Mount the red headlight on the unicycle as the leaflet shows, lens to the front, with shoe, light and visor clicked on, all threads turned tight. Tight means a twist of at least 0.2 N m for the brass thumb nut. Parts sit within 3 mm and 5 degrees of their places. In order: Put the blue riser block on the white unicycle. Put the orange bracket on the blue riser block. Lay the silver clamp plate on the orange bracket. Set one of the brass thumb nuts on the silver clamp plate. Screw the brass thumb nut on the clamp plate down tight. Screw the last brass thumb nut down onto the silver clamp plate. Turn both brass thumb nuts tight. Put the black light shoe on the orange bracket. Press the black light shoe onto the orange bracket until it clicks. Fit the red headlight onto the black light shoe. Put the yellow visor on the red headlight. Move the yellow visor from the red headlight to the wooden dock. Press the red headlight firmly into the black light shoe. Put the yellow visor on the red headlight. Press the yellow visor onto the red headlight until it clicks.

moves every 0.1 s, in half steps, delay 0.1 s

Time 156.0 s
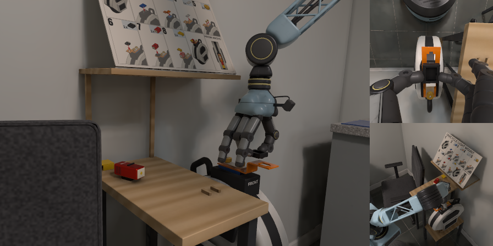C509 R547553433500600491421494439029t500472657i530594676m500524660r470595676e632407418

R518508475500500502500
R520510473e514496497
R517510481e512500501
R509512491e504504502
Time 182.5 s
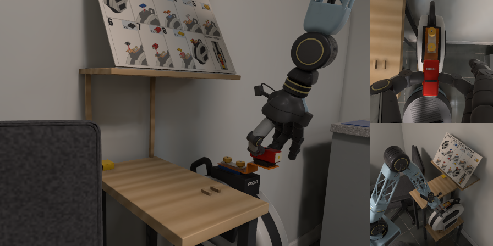C509 R552550428476592531578499562027t500473655i530595676m500524657r470595676e592379369

R500498500
R500500500
hold
hold
R500498500
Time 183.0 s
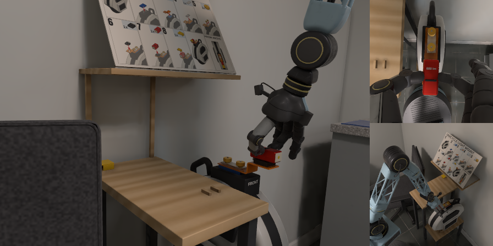C509 R552549428476592531578499562027t500473656i530595676m500523659r470595676e592378369

R500494500
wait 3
R500498500t500510496m500482492
R500500500t500500499m500499500
Rt500499500m500499500
Rm500500499
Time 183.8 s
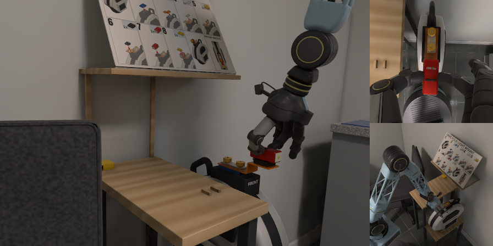C509 R553549428476592531579499562029t500471657i530595676m500524660r470595676e592378368

Rt500500499
Rt500499500m500500499
Rt500495500i500502499m500504500r500502499
Rt500491501i500515492m500510500r500515492
Ri500522487r500520488
Rt500497500i500521486m500505500r500520487
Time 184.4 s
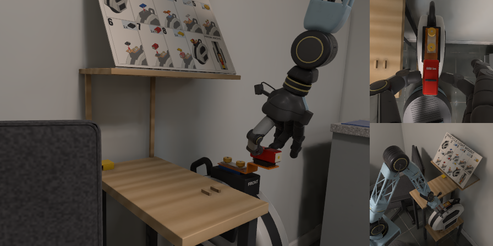C509 R552549428476592531579499562043t500465658i530604672m500531660r470604672e593378368

Ri500514490m500501500r500515489
R504488496t500501500i500509493r500510492
R509470489t500500501i500505496m500501501r500506495
R499454486502500502500t500496507i500502498m500505507
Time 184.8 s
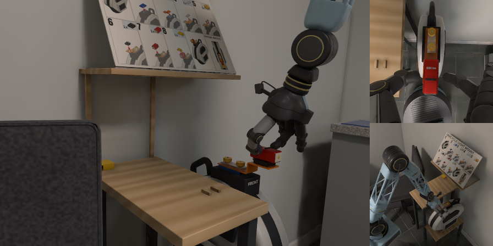C509 R553548427476592531579499562047t500464657i530623659m500534660r470622659e593378368

R481448491506500502500t500492512i500501499m500508512
R458462497510502503500t500491514i500501499m500505512r500501499
R446480502510502503500t500492512i500503497m500508511
R437492508510502505500t500495507
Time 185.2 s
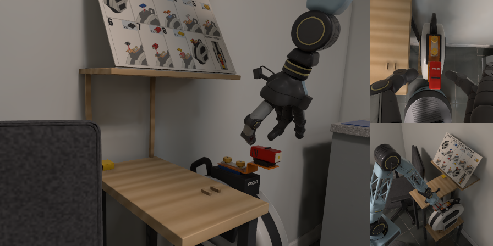C509 R548539426475590535579498561065t500455671i530623659m500543673r470624657e596373358

R435496512512500505500e444514474
R425508513514502505500e429524481
R407520516514502505500e409538480
R395530517514502505500t500500499
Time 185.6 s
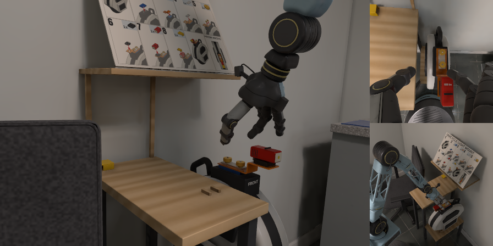C509 R533539429473586543580496560074t500450676i530622659m500548678r470624657e584376353

R391534517516502507500
R393534517516502507500
R391536519516502507500
R390534521514502507500
